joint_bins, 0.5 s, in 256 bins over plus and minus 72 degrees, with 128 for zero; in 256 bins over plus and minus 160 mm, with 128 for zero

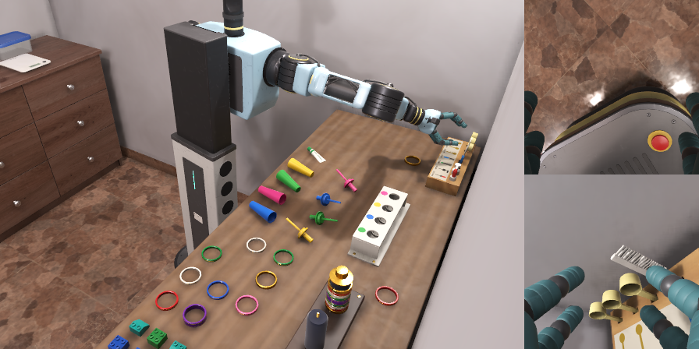R joints 78 87 -106 105 4 -72 -97, 485 -618 922, 50 -80 -33, -57 -1 -82, 47, tips 19 -29 132, 19 35 132, -19 32 131, -19 -33 132. L joints 27 26 -122 65 -149 43 59, 144 252 429, -8 23 -97, 82 -54 -19, 112, tips 19 66 131, 19 -66 131, -19 -66 131, -19 66 131. Torso joints 664. Base. Camera -891 -974 1665, 60 54 -59, 67 -74 0

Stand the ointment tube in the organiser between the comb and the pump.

129 138 132 138 141 142 148 65 128 131 127 128 121 127 128 122 127 128 134 127 128 128 128 128 128 128 128 255 128 128 128 128 128 128 128 128 128 128 128 128 128 128 128 128
